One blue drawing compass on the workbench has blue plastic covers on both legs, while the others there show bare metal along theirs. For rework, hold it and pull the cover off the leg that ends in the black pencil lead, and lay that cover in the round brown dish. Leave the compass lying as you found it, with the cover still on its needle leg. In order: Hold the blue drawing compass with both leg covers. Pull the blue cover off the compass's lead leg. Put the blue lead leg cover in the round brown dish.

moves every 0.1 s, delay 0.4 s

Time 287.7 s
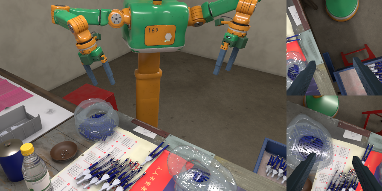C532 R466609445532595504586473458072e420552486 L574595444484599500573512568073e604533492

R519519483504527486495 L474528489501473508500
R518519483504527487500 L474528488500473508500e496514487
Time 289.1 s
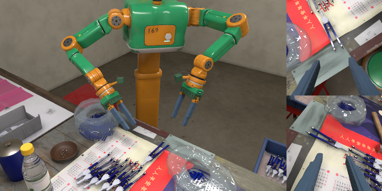C532 R494640418561563452455478413045e426585486 L534639425466590472450508586056e591556469

R514517488503516493500 L486518493499488504500
R508509494501509496500 L493509497499493502500
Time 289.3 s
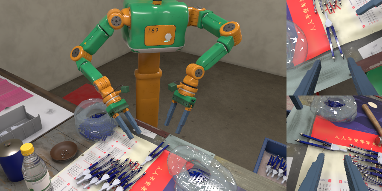C532 R498647413557559443437486423038e434596488 L528646422467589468437505578052e585563466

L497503499499497501497
R501500500500501500500 L499500500499500500497
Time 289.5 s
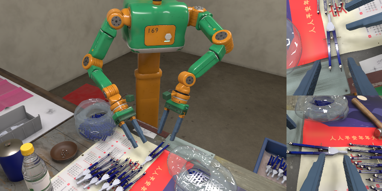C532 R503653408551557435424495435035e445605490 L522653420468588464427502568052e578570465

L500499501500500500500
hold
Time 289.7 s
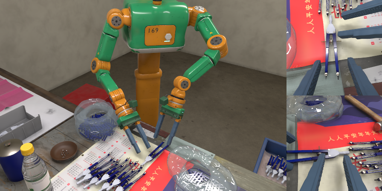C532 R505656406547556432418500443035e453609491 L519656418469587462422500563052e574575465

hold
hold
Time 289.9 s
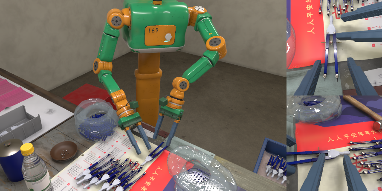C532 R505656406546556431417500444035e456610491 L519657418469587461421500562049e573576465

hold
hold
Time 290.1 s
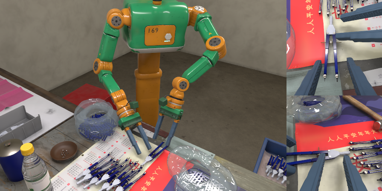C532 R505656405546556431417500445035e456610491 L519656418469587461422500562049e573576465

R501499502 L501500502
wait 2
R501499501500500500491 L501499502500500500494
R503499500 L500499502
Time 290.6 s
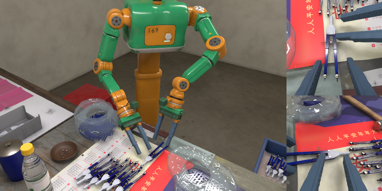C532 R506656405546556431417500445035e456610491 L519656418469587461422500562049e573576465

R505499498500500500476 L500499502499501500488
R508500495 L500499502
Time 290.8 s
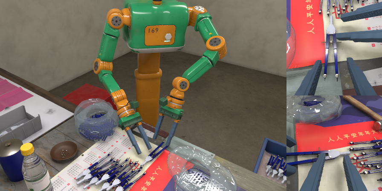C532 R506656406546556431417500445035e456610491 L519657418469587461422500562049e573576465

R511500494499501500490 L500499503500501501489
R510501495
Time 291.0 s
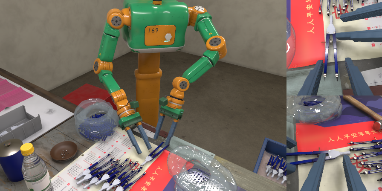C532 R506656406546556431417500445026e456610491 L519656418469587461422500562043e573576465

R508502496 L500500502499501500500
R504504499 L500502502
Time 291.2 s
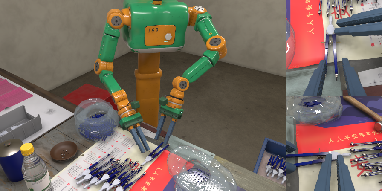C532 R507656405546556431417500445010e457610491 L519656418469587461422500563031e573576465

R501504500 L500504502
L500503502
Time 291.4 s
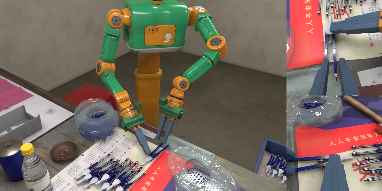C532 R509656403546556431416500445000e459611489 L519656419468587461422500563020e574576465

hold
hold
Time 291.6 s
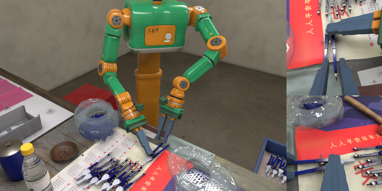C532 R511657402545556430416500445000e461611488 L519656419468586461423500564020e574576465

hold
R500503501
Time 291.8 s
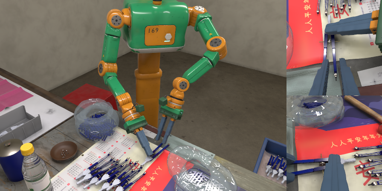C532 R511658402545556430416500445000e462611488 L519657419468586461423500564020e574577466

R500506501
R500507501
R500508502
R500509502
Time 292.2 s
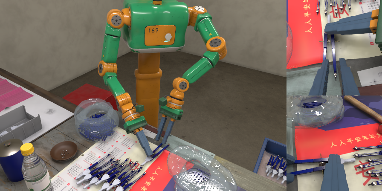C532 R511658402545556430416500445000e462611488 L519657419468586461423500564020e574577466

R501510501502500501500
R501511501
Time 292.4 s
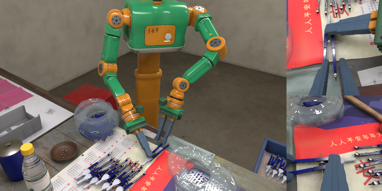C532 R511659402546555430416500445000e462611487 L519657419468586461423500564020e574577466

R501512501
hold
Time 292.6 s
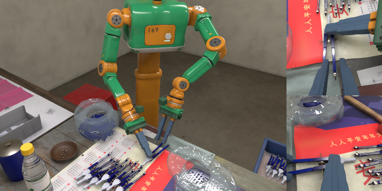C532 R511659402546554429416500445000e462611487 L519657420468586461423500564020e573577466

hold
L500503498501500500494
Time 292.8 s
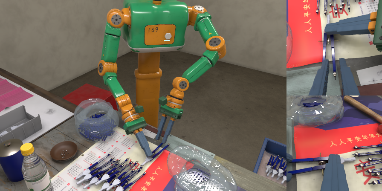C532 R511659402546553429416499446000e462611487 L519657420468586461423501564020e573577466

R500513501 L500505498501500500490
L500506498
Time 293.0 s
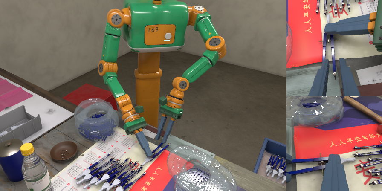C532 R511659402546553429416499446000e462611487 L519657420468586461423501564020e573577466

L500505498
hold
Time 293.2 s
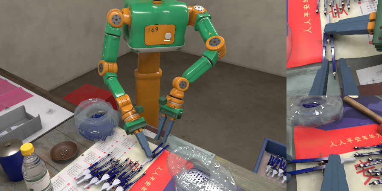C532 R511659402546553428416499446000e462611487 L519657420468586461423501564020e573577466

L501502498
hold
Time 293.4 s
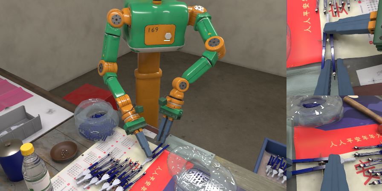C532 R511659402546553428416499446000e462611487 L518658420468586461423500564010e573577466

hold
hold
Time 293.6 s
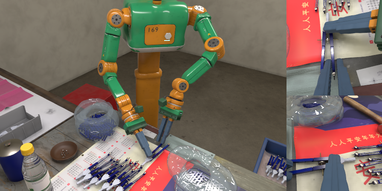C532 R511659402546552428416499446000e462611487 L518659420468586461423500564010e572578466

hold
L500502497
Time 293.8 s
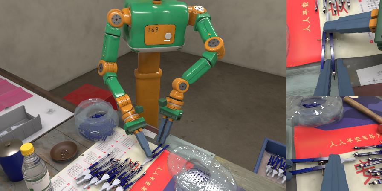C532 R511659402546552428416499446000e462611487 L519659420468586461423500564010e572578466

R501513501 L500502496
L500503495
L500502495
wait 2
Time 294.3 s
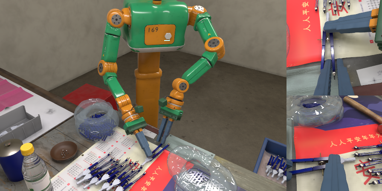C532 R511659402546552428416499446000e462611487 L519659420468586461423500564010e572578466

hold
L501503498
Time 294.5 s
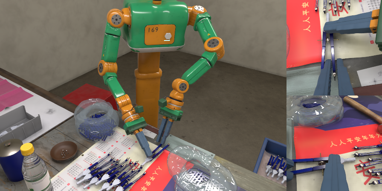C532 R511659402546552428416499446000e462611487 L518659419468586461423500564010e572578466

L501505497
L501506497
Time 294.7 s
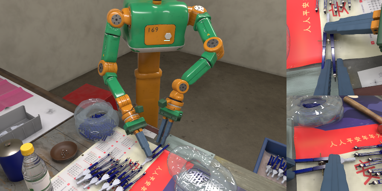C532 R511659402546552428416499446000e462611487 L518659419468586461423500564010e572578466

L500506498
L500505499
hold
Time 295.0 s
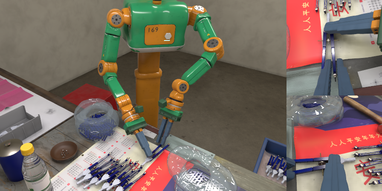C532 R511659402546552428416499446000e462611487 L518659419468586461423500564010e572578466

hold
hold
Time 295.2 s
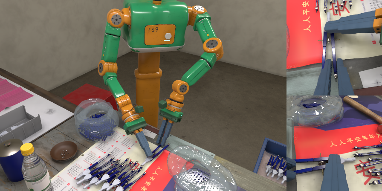C532 R511659402546552428416499446000e462611487 L519660419468586461423500564010e571579466

L500501497500500500497
hold
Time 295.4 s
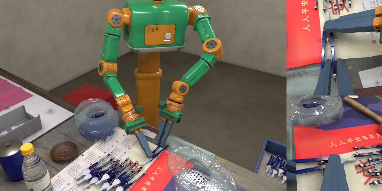C532 R511659402546552428416499446000e462611487 L518661419468586461423500564010e571580466

hold
L500502498
L500501498
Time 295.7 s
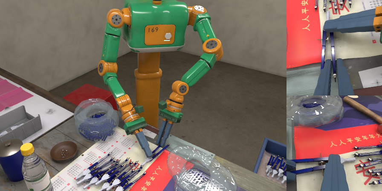C532 R511659402546552428416499446000e462611487 L518661419468586461423500564010e571580466

L500499498501500500497
L500497498
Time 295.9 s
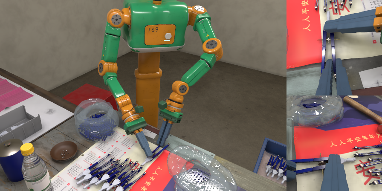C532 R511659402546552428416499446000e462611487 L518661419468586461423501564006e571580466

L500495498500500501500
L501495499500500501506
L501496498500500500500
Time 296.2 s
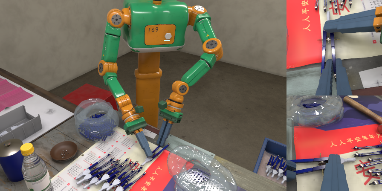C532 R511659402546552428416499446000e462611487 L518661419468586461423501564006e571580466

L501497498
hold
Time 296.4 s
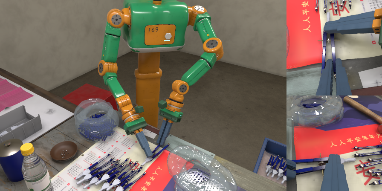C532 R511659402546552428416499446000e462611487 L518660419468587461423500564005e571579466

hold
L500502498
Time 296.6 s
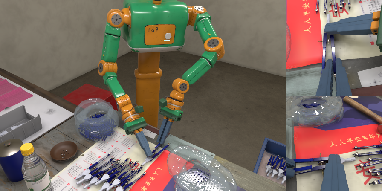C532 R511659402546552428416499446000e462611487 L518659419468586461423500564005e572578466

hold
hold
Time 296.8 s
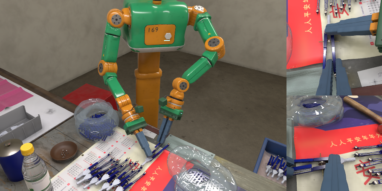C532 R511659402546553428416499446000e462611487 L519657419468586461423500564006e573578466

hold
R501505501 L500500498500500500504
R500498502504499502510 L500499498500501500500
R501492506504494503507 L501496501501506500500
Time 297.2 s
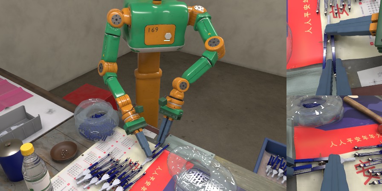C532 R511659402546553428416499446000e462611487 L518657419468586461423500564006e573578466

R501487514503488504505 L501493506501513500500
R501485524503480505500 L500491512500521500500e506485497
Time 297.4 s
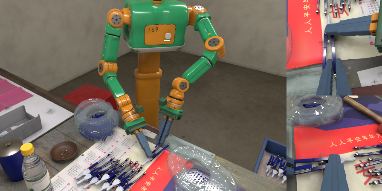C532 R511659402546553429416499446000e462611487 L518657419468586461423500564006e573578466

R500488531504474507511 L500491515500526500500e508488499
R499490533505471508500 L501491515501529500500
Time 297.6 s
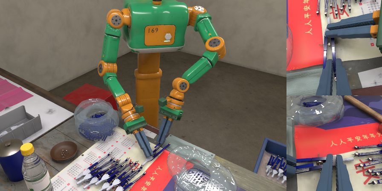C532 R510659402546556431417500445010e462611488 L518657418468586462424500565005e573577466

R499490533506471507507 L501491515501530500500
R499489533506471507500 L501491516501531501500
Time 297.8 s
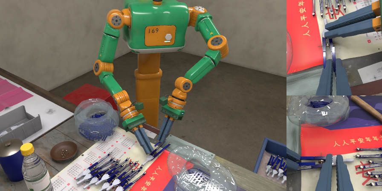C532 R511656404549558435421499439008e457610487 L519656419465587465429500570005e574575465

R500489534505471507506 L502491516501530501500
R500490532505473506500 L502491515500528501500
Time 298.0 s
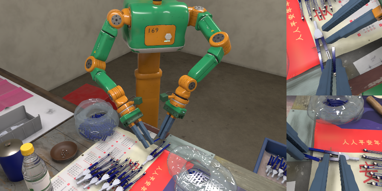C532 R511653412559563449437496422019e449605484 L519654422458586473447501585005e576572465

R501491528505476505500 L502492513500526501500
R506496518503484503500 L502496509500517500500
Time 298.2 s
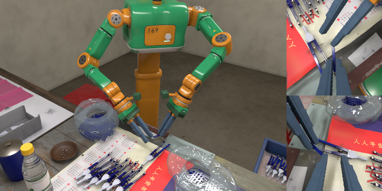C532 R510651419564568465454497411026e443600480 L519652425453587483466500594005e578573466

R511501508501492502496 L502498505500508500500
R513503503
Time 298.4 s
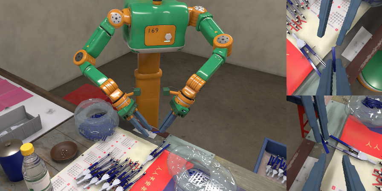C532 R510649424566572476469497405031e440596478 L519650427451586491482500598005e579574466

R513504501500499500497
R511503501
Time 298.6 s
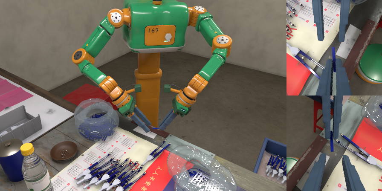C532 R510647430565575492488500401032e439594475 L520648430449586502504500600005e578575466

R509502501
R505501501
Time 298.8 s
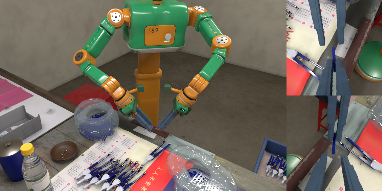C532 R513648431565576495492500400028e441595473 L520648430449586504507500600005e578575466

hold
hold
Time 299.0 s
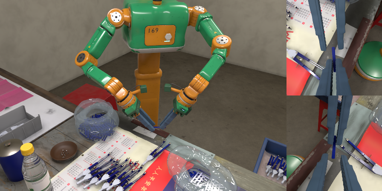C532 R515649431565576495493500400024e443596473 L520648430449586504508500600005e578575466

R500500501
hold
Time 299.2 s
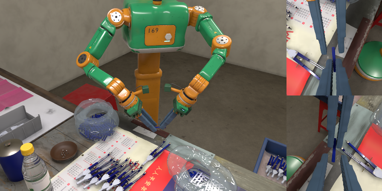C532 R516649431565576495493500400024e444596472 L520648430449586504507500600005e578575466

L500500502
L500499504
L500498505
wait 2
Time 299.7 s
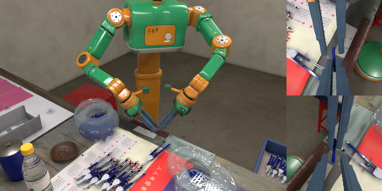C532 R517649431565576495493500400024e444596472 L520648430449586504507500600005e578575466

L501500501
hold
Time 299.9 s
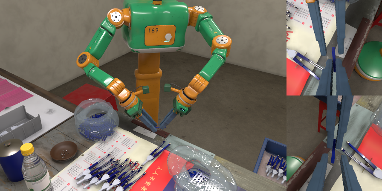C532 R517649431565576495493500400024e444596472 L520648430449586504507500600005e578575466

R500499502
R498498506
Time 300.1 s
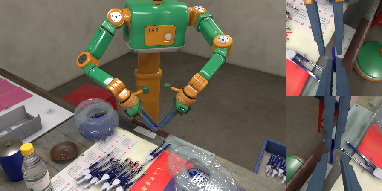C532 R517649431565576495493500400024e444596472 L520648431449586504507500600005e579575466

R498498507500500500494
hold
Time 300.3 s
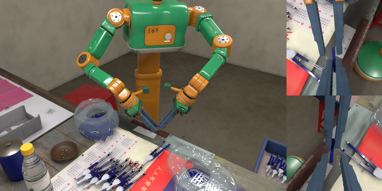C532 R517649431565576495493500400024e444596472 L520648431449586504508500600005e579575466

hold
R500500501500500500494
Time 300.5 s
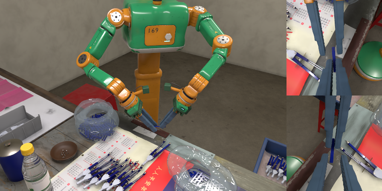C532 R517649431565576495493500400024e444596472 L520648431449586504507500600005e579575466

hold
R500499501500500500496
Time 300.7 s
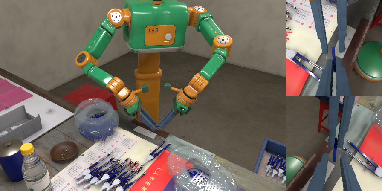C532 R516649433565576495493500400018e443596473 L520648431449586504507500600005e579575466

hold
R501500501500500500497
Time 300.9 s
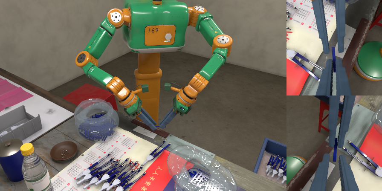C532 R516649433565576495493500400012e443596473 L520648431449586504507500600005e579575466

hold
hold
